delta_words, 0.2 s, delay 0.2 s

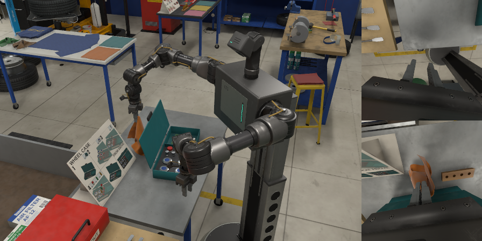R -286 1111 1732, -1 100 0, 20 0 98, 3. L 12 1145 1161, 1 100 0, 59 0 80, 30. Base. Camera 2168, -1 54 84, 100 2 0

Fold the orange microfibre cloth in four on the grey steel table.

R right 12 up 73 near 5 ccw 1 close 3 L right 0 B500500500
